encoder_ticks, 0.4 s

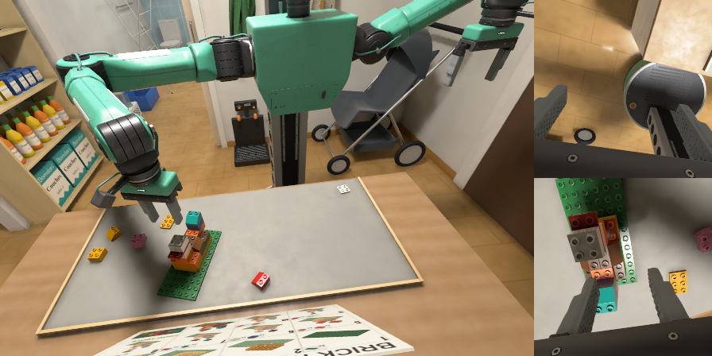R joints 105 71 -107 104 -86 85 51, 545 -444 152, 1 1 -100, -34 -94 -1, 50. L joints -7 116 25 126 -59 88 -138, 398 370 320, 0 0 -100, 0 -100 0, 110. Torso joints 611. Base. Camera 954 -251 567, -76 9 -65, 17 98 -7
3246,2856,829,3226,1070,3021,2631,50,1971,3365,2336,3477,1374,3054,483,110,611,0,0,2048

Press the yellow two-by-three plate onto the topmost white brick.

3209,3033,823,3358,1005,3004,2596,50,1968,3366,2337,3475,1374,3052,482,110,611,0,0,2048
